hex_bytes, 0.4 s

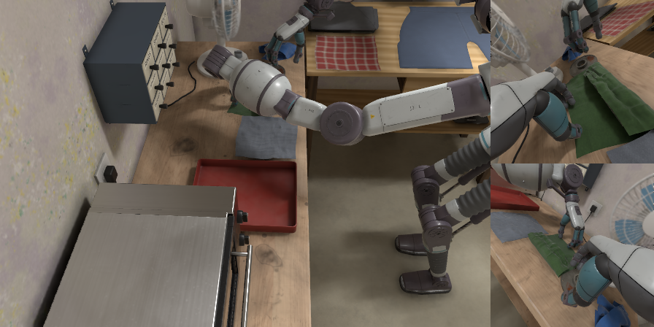R 112 956 1397, -9 98 -16, -94 -14 -32, 65, tips 21 15 153, 29 101 155, 6 101 154. L -73 1008 1264, 0 100 1, -18 1 -98, 51, tips 22 -22 153, 30 -93 155, 6 -94 154. Base. Camera 1855, -3 74 67, 100 4 0

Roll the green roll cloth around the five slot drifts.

800800800800800800727800800800800800800800800800802805853804805812919800800800800800800800800800800800800
